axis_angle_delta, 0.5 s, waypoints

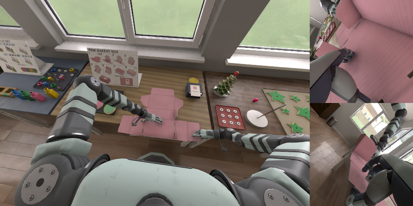R 329 -247 8, -1 47 -88, 2 88 47, 25, tips 13 14 91, 13 65 91, 5 37 62, -8 34 56. L 401 69 -2, 1 -2 -100, 0 100 -2, 81, tips 12 31 88, 18 -110 89, 3 -111 90, -10 -111 88. Base. Head 7 58. Camera 120 9 736, 52 7 -85, 12 -99 0

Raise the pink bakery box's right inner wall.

right position: -0.1 1.6 4.7; rotation: 1.00 -0.03 -0.02 4.0; gripper: 1.4; thumb: 0.0 0.8 -0.1; index: 0.1 -1.0 -0.2; middle: 0.0 0.0 -0.3; ring: 0.0 0.0 -0.3
left position: -0.3 0.3 -1.1; rotation: 0.99 0.10 0.11 2.3; thumb: 0.0 -0.1 0.1; index: 0.0 0.0 0.0; middle: 0.0 0.7 0.5; ring: 0.1 0.1 0.1
base: 0.0 0.0 0.1
head: -0.2 -0.4
